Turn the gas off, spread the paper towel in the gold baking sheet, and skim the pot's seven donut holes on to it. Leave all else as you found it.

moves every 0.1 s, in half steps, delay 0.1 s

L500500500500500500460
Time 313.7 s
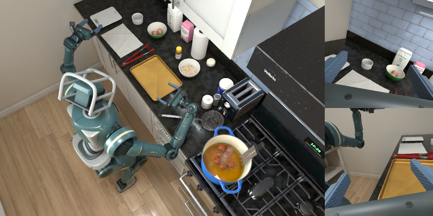C561 R500825459420507560559488580110e509867376 L392785561553506585585492448110e337852520

R500494496500502500500 L502504501499500502460
R498484488497506501500 L507512503497502503460
R497470477497512503500 L514524508494504504460
R496458464495520502500 L521538511491506507465
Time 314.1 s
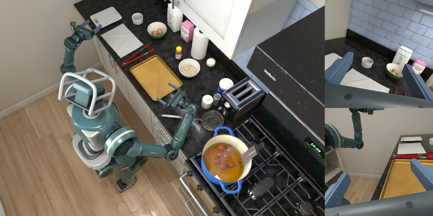C561 R499822456423507564563489577110e510866373 L394788562554509584584492447082e337853520

R496450446494526504500 L529550514489510511500
R496448431493530506500 L533558518486510512500
R497454420493534506500 L537562520486510514500
R500466413493536506500 L537564520485512515500
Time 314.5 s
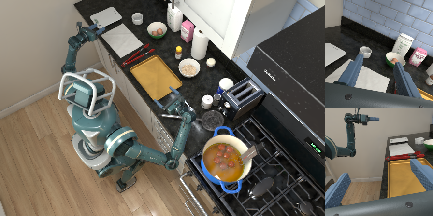C561 R499811442439508579579495561110e509863354 L401800566558522578581494442056e337856518

R501480409496534505500e460502399 L536564517486512514500
R500490407498534506500e446516412 L536564517486512514500
R503500406498534506500e434530429 L535562519487512516500
R506508403498534504500e427544452 L535562519487512516500
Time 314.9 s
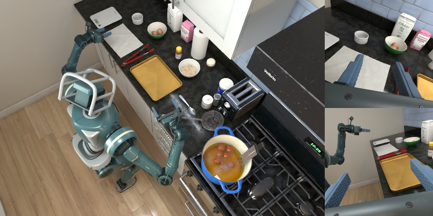C561 R499809422462509592593500538110e498866334 L409814570562537570576496435056e337857518

R509516402499536502500 L536562517488512514500
R509524402501536503500 L535564519488512514500
R511530402501536503500 L533562518487512516500
R512534405501536503500 L534562517487512516500
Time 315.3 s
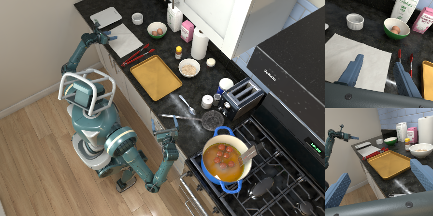C561 R500813401489508599599501511110e481878331 L417828575563551559570498429056e336855518

R512538405501536503500 L536562517489512517500
R511540407501534503500 L535562519489512517500
R512544410502534501500 L532556518489510515500
R513548412502536501500 L527550513490510513500
